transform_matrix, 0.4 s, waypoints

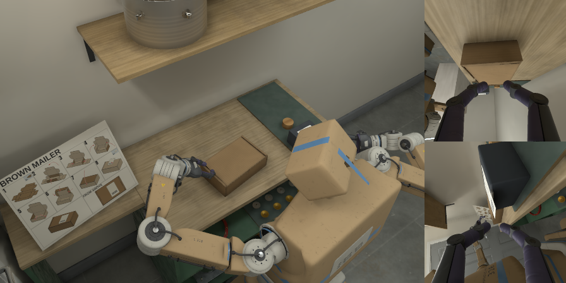R 234 -360 94, 65 74 -19, -31 3 -95, 15, tips 0 -16 146, 0 16 146. L 443 134 134, 7 -74 -67, 100 6 4, 27, tips 0 23 146, 0 -21 146. Base. Camera -240 665 1269, 51 -42 -75, -63 -78 0
right matrix: 0.694 -0.309 0.650 0.234 -0.676 0.029 0.736 -0.360 -0.246 -0.950 -0.189 0.094; gripper: 0.015; thumb: 0.000 -0.016 0.146; index: 0.000 0.016 0.146
left matrix: -0.013 0.998 0.067 0.443 0.672 0.058 -0.738 0.134 -0.740 0.035 -0.671 0.134; gripper: 0.027; thumb: 0.000 0.023 0.146; index: 0.000 -0.021 0.146
base: 0.000 0.000 0.000

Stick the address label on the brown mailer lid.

right matrix: 0.701 -0.281 0.655 0.278 -0.677 0.026 0.736 -0.344 -0.224 -0.959 -0.171 0.085; gripper: 0.006; thumb: 0.000 -0.011 0.146; index: 0.000 0.012 0.146
left matrix: -0.013 0.998 0.067 0.444 0.672 0.058 -0.739 0.133 -0.741 0.035 -0.671 0.133; thumb: 0.000 0.022 0.146; index: 0.000 -0.022 0.146
